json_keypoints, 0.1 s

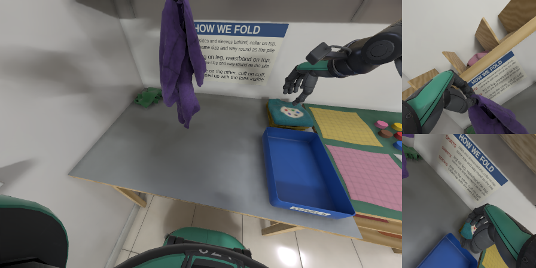R 542 -216 278, 10 1 -100, 97 22 10, 40, tips 15 19 124, 21 74 125, 4 74 125, -13 75 122, -28 76 109. L 547 132 518, 53 -9 -84, -83 12 -54, 0, tips 16 -34 125, 22 -48 125, 8 -48 126, -13 -47 122, -28 -49 109. Base. Head 9 43. Camera 128 12 528, 64 11 -76, 15 -99 -2
{"right": {"points": [530.0, -218.2, 397.0, 512.7, -222.9, 274.6, 571.0, -209.9, 280.5], "thumb": [15.1, 19.3, 124.3], "index": [21.0, 74.2, 125.2], "middle": [4.0, 74.3, 124.9], "ring": [-12.6, 75.0, 122.0], "little": [-27.8, 76.5, 109.3]}, "left": {"points": [482.9, 143.3, 618.9, 538.3, 133.3, 512.5, 554.9, 130.8, 523.3], "thumb": [16.3, -33.6, 125.0], "index": [22.0, -48.2, 124.9], "middle": [7.7, -48.2, 125.9], "ring": [-12.8, -47.1, 122.0], "little": [-27.7, -48.8, 109.2]}, "base": [0.0, 0.0, 0.000], "head": [0.151, 0.751]}

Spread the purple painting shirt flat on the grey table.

{"right": {"points": [529.9, -218.1, 397.0, 512.5, -222.7, 274.6, 570.9, -209.8, 280.6], "thumb": [15.1, 19.1, 124.3], "middle": [4.0, 73.5, 124.8], "ring": [-12.6, 75.1, 122.0], "little": [-27.7, 75.8, 109.3]}, "left": {"points": [482.7, 143.0, 619.2, 538.1, 133.3, 512.8, 554.8, 130.9, 523.5], "thumb": [19.0, -70.0, 108.5], "index": [19.0, -31.1, 116.2], "middle": [5.3, -38.3, 120.4], "ring": [-12.8, -47.0, 122.0], "little": [-27.7, -48.7, 109.2]}, "base": [0.1, 0.0, 0.000], "head": [0.149, 0.750]}
